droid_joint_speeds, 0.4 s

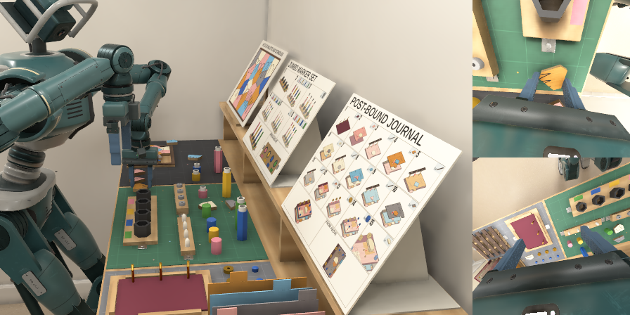R joints 111 81 -83 127 -71 109 -131, 311 -332 290, 1 0 -100, 0 100 0, 110. L joints 87 41 -118 135 -113 71 8, 270 139 28, -1 0 -100, -100 1 1, 46. Torso joints 390. Base. Camera 550 -1457 652, 2 95 -31, 100 -1 2

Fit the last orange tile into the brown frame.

[0.00, 0.00, 0.00, 0.00, 0.00, 0.00, 0.00, 0.00, 0.09, 0.04, 0.08, 0.07, 0.14, 0.06, -0.02, 0.64, 0.000, 0.000, 0.000, 0.000]
